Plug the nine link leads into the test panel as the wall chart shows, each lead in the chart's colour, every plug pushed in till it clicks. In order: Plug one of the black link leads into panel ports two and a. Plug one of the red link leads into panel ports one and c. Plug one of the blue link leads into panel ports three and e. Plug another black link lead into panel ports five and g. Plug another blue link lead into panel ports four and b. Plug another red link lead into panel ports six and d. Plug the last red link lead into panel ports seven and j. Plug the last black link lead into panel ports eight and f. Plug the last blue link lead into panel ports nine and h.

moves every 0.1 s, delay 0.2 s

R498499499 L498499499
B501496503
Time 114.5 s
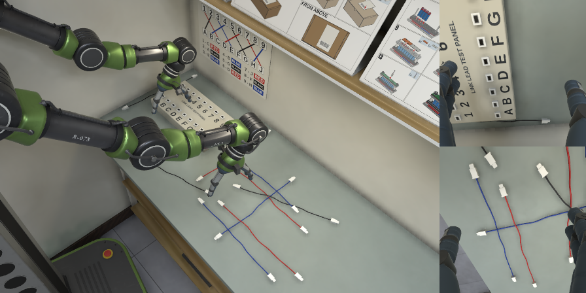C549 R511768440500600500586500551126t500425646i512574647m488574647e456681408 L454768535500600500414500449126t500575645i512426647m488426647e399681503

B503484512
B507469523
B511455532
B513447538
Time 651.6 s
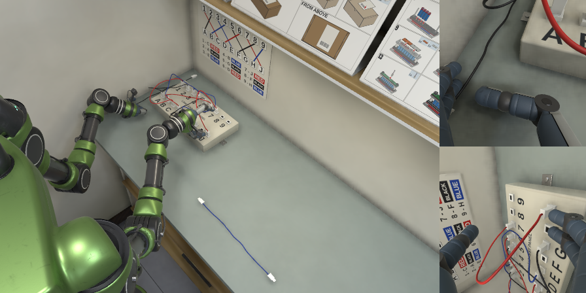C549 R489771514557560557458580457086t500448646i512551647m488551647e447759389 L420801561537564567583509445027t500473616i512431646m488429646e376774449

L505499472m500506501
L505500472m500506500
L505500472m500504499
L505500472m500502499
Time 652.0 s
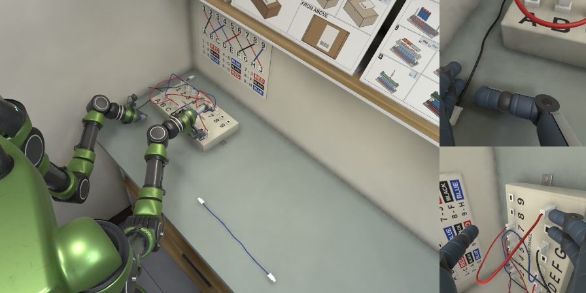C549 R489771514557560557458580457086t500448646i512551647m488551647e447759388 L421800552537564567583509445025t500473616i512431646m488433647e376777441

L505500473m500499499
L504500480m500496499
L502498489m500495500
L499490497m500498502
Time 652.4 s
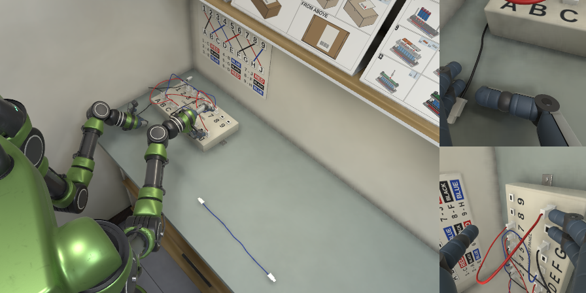C549 R489771514557560557458580457086t500448646i512551647m488551647e447759389 L423800544537564567583509445025t500473616i512431646m488433646e376780433

L498479501m500499502
L498465502m500502501
L499458501
L499466500
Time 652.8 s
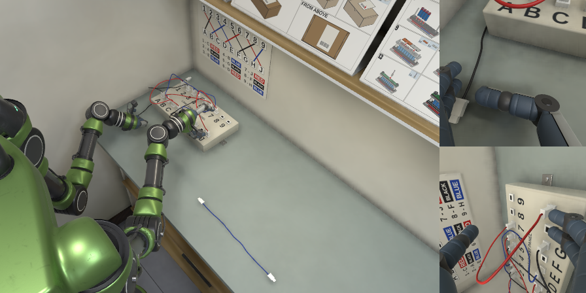C549 R489771514557560557458580457086t500448646i512551647m488551647e447759389 L423797543538564567583509445027t500473616i512431646m488429647e376780431

L499480499
hold
hold
hold
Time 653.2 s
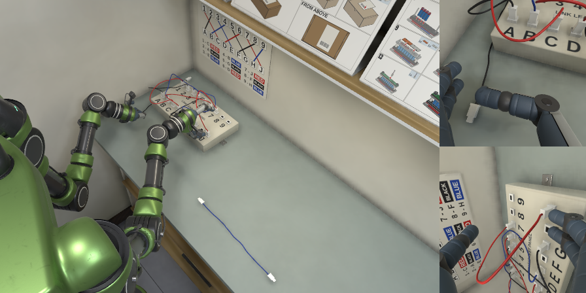C549 R489771514557560557458580457086t500448646i512551647m488551647e447759389 L423787543538564567583509445026t500473616i512431646m488431647e376779435

hold
R497496491506497500500t500491500i500509500m500508500 L501497498499498500500
R495492482512493501500t500483500i500517500m500516500 L502495497498496500500
R495488467520486501500t500483500i500517500m500517500 L504492496495493499500
R496484454524480501500 L505490496493490499500
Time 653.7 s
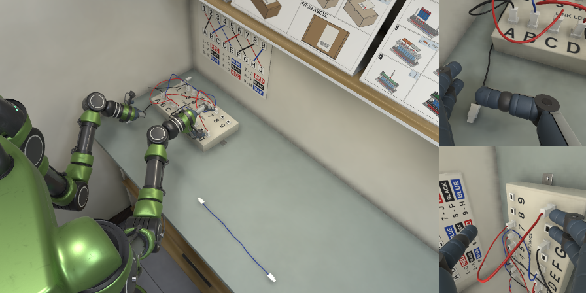C549 R488770513556558559459581459093t500444646i512555647m488555647e447760388 L423787543537565567584508446026t500473616i512431646m488431647e376779435

R499484445521474498500 L506489497490487499500
R501485441515472494500m500501500 L506489499489484498500
R503488442508472490500 L504491501488482498500
R505489443504474487500 L504493503487481497500
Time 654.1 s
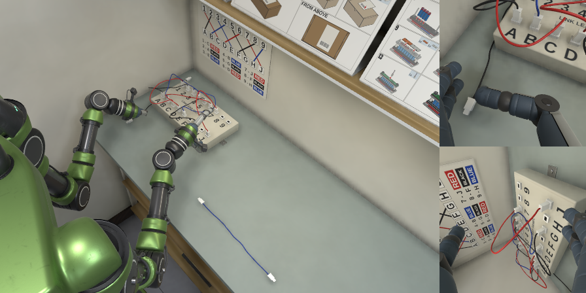C549 R487765500540542581466589470122t500430646i512569647m488569647e449773368 L424784542530570565589503455026t500473616i512431646m488431647e377779436

R507491442501476485500 L502494505486481496500
R510492441499477484500 L501494506486480495500
R512494440497478483500 L500495507485479495500
R513495439495480482500 L499496509485478495500
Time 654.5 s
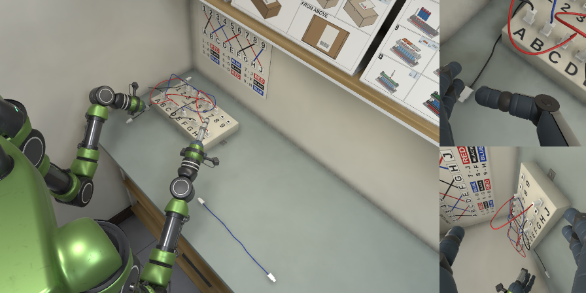C549 R488762482520534592489594468122t500430646i512569647m488569647e451780347 L425782544519578559597495475026t500473616i512431646m488431647e379778439

R513497439493481480500 L498497510485478494500
R513499439491482478500 L497499511485477494500
R514502439488483475500 L496500511485476493500
R514504439484485473500 L494501512484476493500
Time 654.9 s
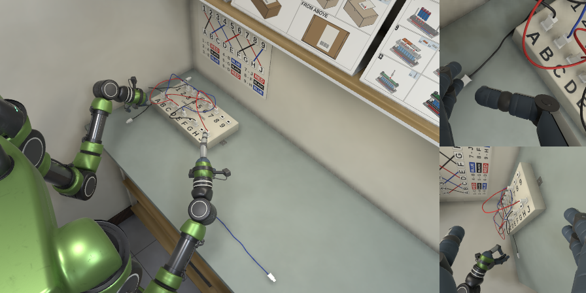C549 R492761463506536593516592463122t500430646i512569647m488569647e450782334 L424782547511587548599486501026t500473616i512431646m488431647e381775444

R515507439480487472500 L493503512485476493500
R516509439476489472500 L491505512485476493500
R518511440473491473500 L490507512485476493500
R520512440470493475500 L489509512485476492500
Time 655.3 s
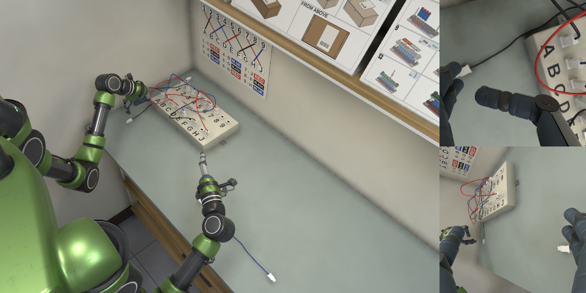C549 R497763443504551586548574454122t500430646i512569647m488569647e449783330 L422783550507594535593482531026t500473616i512431646m488431647e383773450

R524512438468495477500 L489511511485477493500
R527512437466498480500 L489514511486477493500
R526511441469501484500 L490514509487480495500
R523507450475503489500 L492513506490484496500
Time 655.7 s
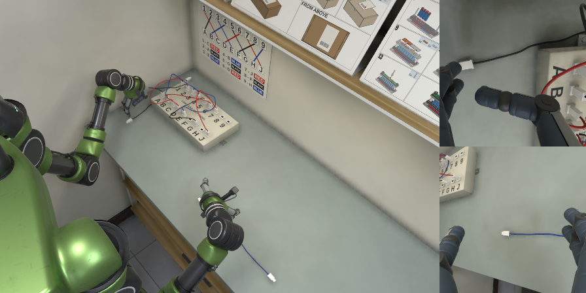C549 R504768423516573566569540440122t500430646i512569647m488569647e451783331 L419787554508598520580482557026t500473616i512431646m488431647e383770455

R515504467484503493500 L495508503493490498500
R508501483 L497504501
hold
R501499498
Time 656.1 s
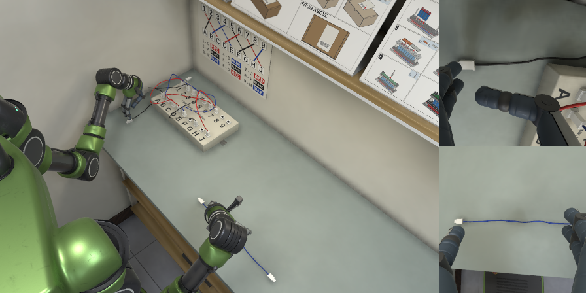C549 R511770407527585545571514431122t500430646i512569647m488569647e455782333 L416791556510599510568486572026t500473616i512431646m488431647e383768459

hold
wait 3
R500500500
R500501500
hold
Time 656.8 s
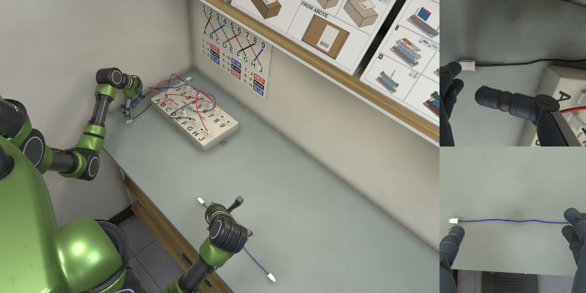C549 R511770407528586543571512430122t500430646i512569647m488569647e455782333 L416791556509599510567487573026t500473616i512431646m488431647e383768459

hold
hold
L503504505501500499500
L506508511
L506511511
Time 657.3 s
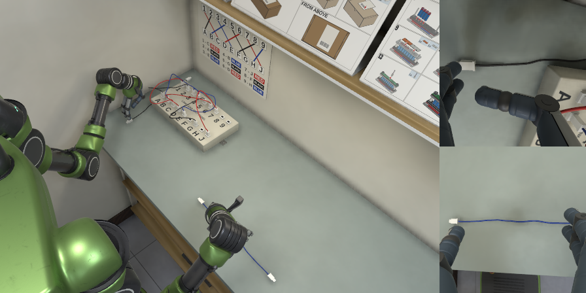C549 R511771407528586544571512430122t500430646i512569647m488569647e455782333 L416791556509599510567487573026t500473616i512431646m488431647e383768459

L504510506
L502507502
L500505499
L500503499
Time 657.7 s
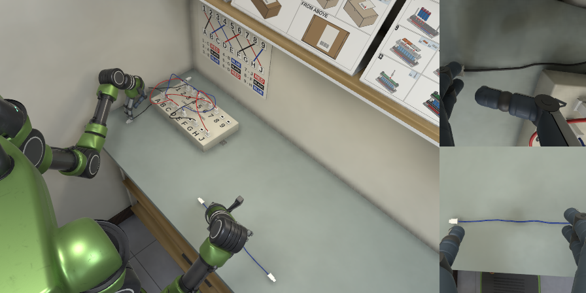C549 R511771407528586543571512430122t500430646i512569647m488569647e455782333 L418794560510599510567486572026t500473616i512431646m488431647e383767460

L500503499
L500502499
Lm500501499
hold
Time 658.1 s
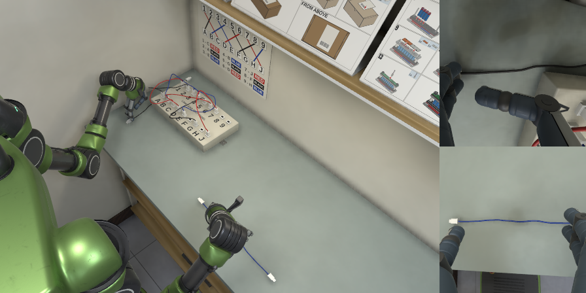C549 R511771407528586544571512430122t500430646i512569647m488569647e455782333 L418796560510599510567486572026t500473616i512431646m488430647e383767460

Lm500502500
hold
Li500501501
Lm500502502
L500502499
L499502501
L497502505
L497502507i500500499m500500499
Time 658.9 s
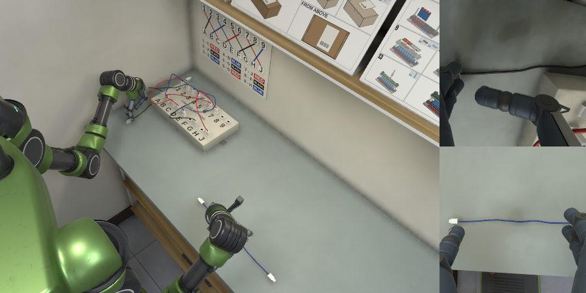C549 R511771407528586544571512430122t500430646i512569647m488569647e455782333 L418796560510599510567486573026t500473616i512431647m488431647e383767460

L497502506
hold
Lm500502499
Li500501500m500503500
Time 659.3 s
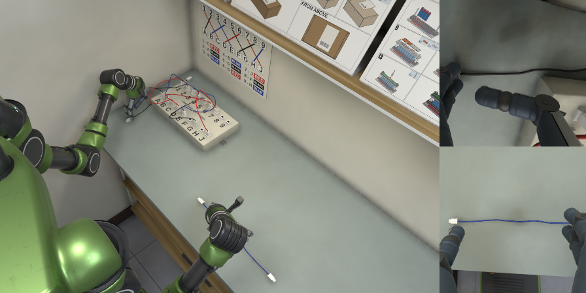C549 R512771407528586544571512430122t500430646i512569647m488569647e455782333 L418797562510599510567486573026t500473616i512431646m488430646e383766462

Li500502501m500504501
L499500498
L501494495
L501487492
L496482492i500499500m500499501
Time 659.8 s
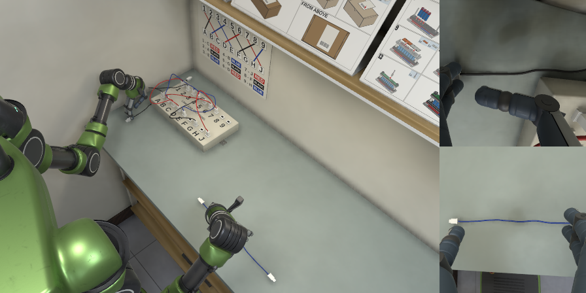C549 R511771407528586544571512430122t500430646i512569647m488569647e455782333 L417796562510599510567486573025t500473616i512431646m488431646e383766462

L490481494501500500500
L489486496i500499500
L493492498
hold
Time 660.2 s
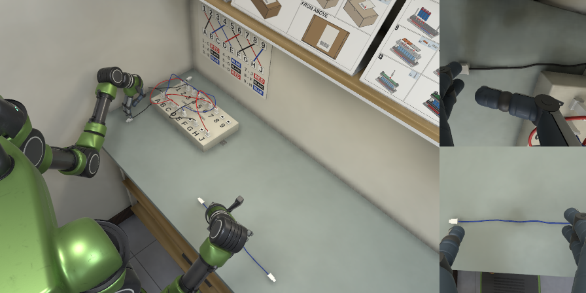C549 R512771407528586544571512430122t500430646i512569647m488569647e455782333 L416792560510599511567485572025t500473616i512431647m488431647e383767461

hold
L504502499500503500500
L509504498500507500500
L513507498500510500500
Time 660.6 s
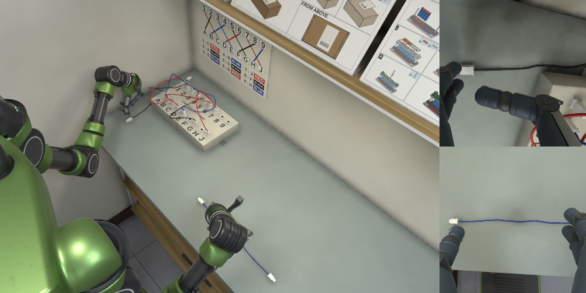C549 R511771407528586543571512430122t500430646i512569647m488569647e455782333 L415791560510599511567485572026t500473616i512431647m488431647e382767461

L513507498500510500500
L509508499500507500500
L505508499500504500500
L501507499
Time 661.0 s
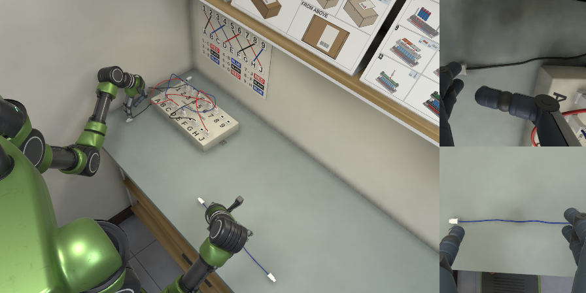C549 R511771407528586544571512430122t500430646i512569647m488569647e455782333 L419793560511599509574486565026t500473616i512431647m488431647e383766462

L500507499
L500506499
L500505499
L500504498
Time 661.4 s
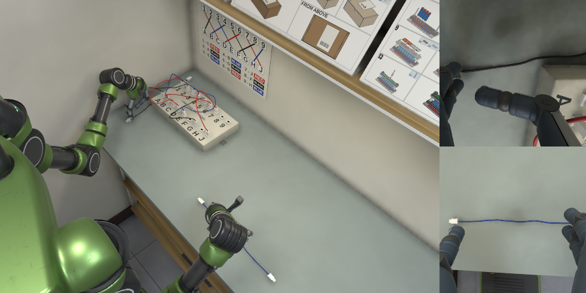C549 R511771407528586544571512430122t500430646i512569647m488569647e455782333 L419796560511599509576486564026t500473616i512431647m488431647e383766462

hold
L501503496i500501501
L502503493
L503503490i500502501
L504503489m500501499
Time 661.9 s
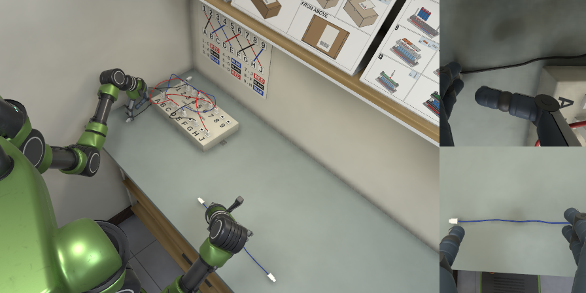C549 R511771407528586544571512430122t500430646i512569647m488569647e455782333 L419796560510599509576486564026t500473616i512430646m488431647e383766462

Li500504501
hold
hold
hold
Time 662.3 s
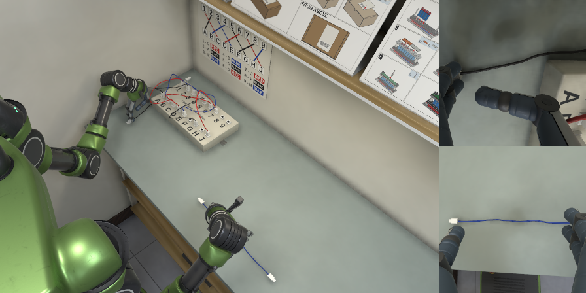C549 R511771407528586544571512430122t500430646i512569647m488569647e455782333 L420797557510599509576487563025t500473616i512431647m488431646e383767460

hold
hold
hold
hold
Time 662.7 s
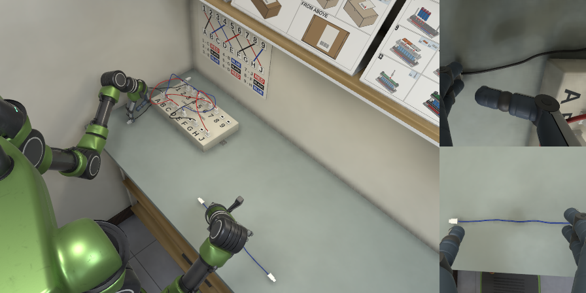C549 R512771407528586544571512430122t500430646i512569647m488569647e455782333 L421797557510599509576487564025t500473616i512432647m488432646e384767460

L500500498
L500497498
L500494498
L499490498i500497500m500499502
L494485496i500495499m500499501
